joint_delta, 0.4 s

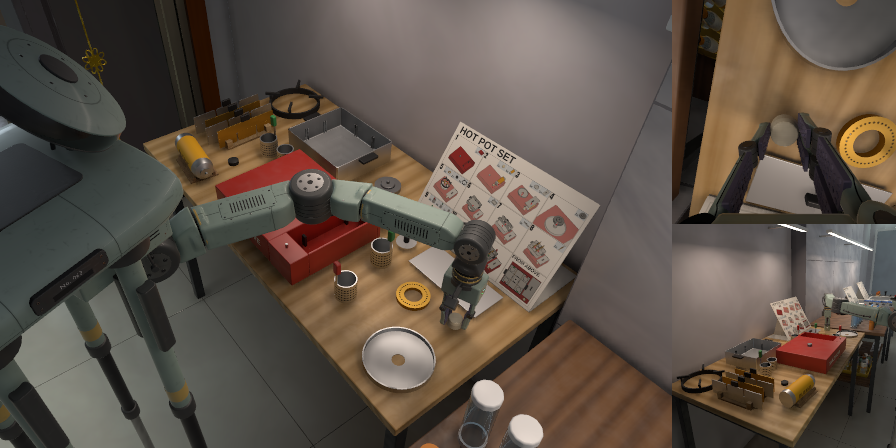R joints 30 96 94 56 83 90 94, 581 -565 37, 0 0 -100, -1 100 0, 34. Torso joints 608. Base. Camera -241 -775 1080, 61 40 -68, 55 -83 0

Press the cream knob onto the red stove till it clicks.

R379565453680454542398489 B500500500
